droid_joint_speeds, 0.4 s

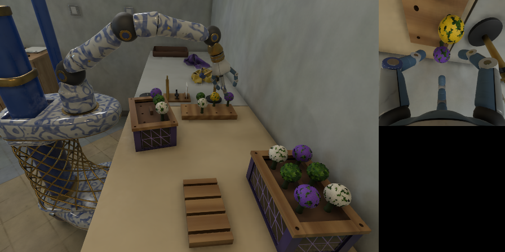R joints 21 50 36 57 -25 57 -65, 748 -21 921, 39 10 -92, 25 95 20, 72, tips 0 -44 146, 39 23 147, -38 22 146. Torso joints 424. Base. Camera 473 -893 1269, 10 84 -54, 99 -10 4

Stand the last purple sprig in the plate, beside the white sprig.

[-0.01, 0.03, -0.01, -0.01, 0.00, -0.01, 0.00, 0.49, 0.000, 0.000, 0.000, 0.000, 0.000, 0.000, 0.000, 0.000, 0.000, 0.000, 0.000, 0.000, 0.000]
